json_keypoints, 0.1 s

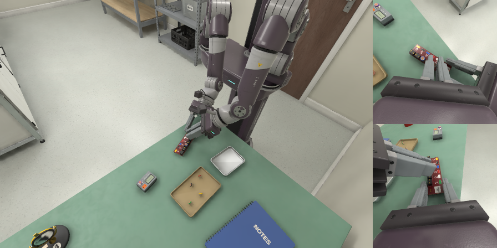R 448 158 18, 78 37 -50, 43 -90 0, 39. L 477 184 49, 55 -44 -71, -64 -77 -2, 12. Camera 756 525 628, -39 -52 -76, -81 59 2
{"right": {"points": [354.3, 113.6, 78.1, 435.4, 185.0, 18.1, 460.7, 131.8, 18.1]}, "left": {"points": [410.6, 237.2, 133.2, 466.9, 171.8, 48.3, 487.1, 196.2, 48.8]}}

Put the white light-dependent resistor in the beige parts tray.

{"right": {"points": [355.0, 113.1, 71.2, 436.7, 180.1, 9.3, 458.0, 135.9, 8.9]}, "left": {"points": [410.8, 237.6, 136.6, 467.9, 173.4, 51.7, 486.1, 195.3, 52.1]}}
